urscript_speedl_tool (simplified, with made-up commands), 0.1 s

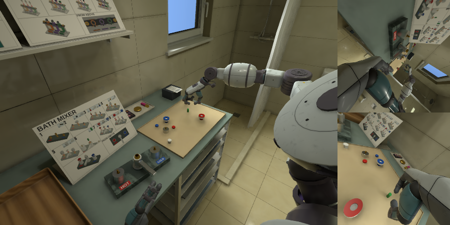R 154 638 1041, 0 100 0, -100 0 6, 11, tips 24 36 133, 26 80 135, 9 54 93. L -59 532 334, 51 -52 68, 4 -78 -63, 119, tips 21 14 152, 30 -130 154, 6 -130 154. Base. Camera 1504, -1 56 83, 100 1 0

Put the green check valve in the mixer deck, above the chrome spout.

right: speedl(in_tool([0.009, 0.027, 0.040, 0.00, 0.00, 0.00]), a=5)
right: rq_move(231)
right: set_thumb([0.000, 0.000, 0.000])
right: set_index([0.000, 0.000, 0.000])
right: set_middle([0.000, 0.000, 0.000])
left: speedl(in_tool([0.000, 0.000, 0.000, 0.00, 0.00, 0.00]), a=5)
left: rq_move(0)
left: set_thumb([0.000, 0.000, 0.000])
left: set_index([0.000, 0.000, 0.000])
left: set_middle([0.000, 0.000, 0.000])
set_base([0.000, 0.000, 0.00])
